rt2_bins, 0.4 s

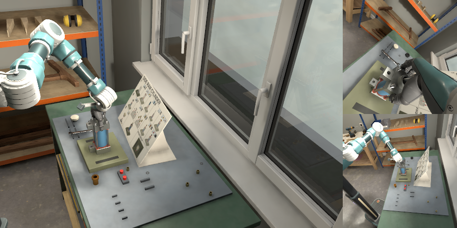R 434 -344 977, 2 -3 -100, 92 39 1, 68, tips 16 4 124, 21 88 125, 4 88 126, -12 88 122, -27 85 109. Base. Camera -884 -514 1920, 82 -10 -56, -9 -99 6

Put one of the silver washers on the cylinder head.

0 127 129 165 128 128 128 20 128 120 128 128 138 128 128 137 128 128 137 128 128 136 126 128 128 128
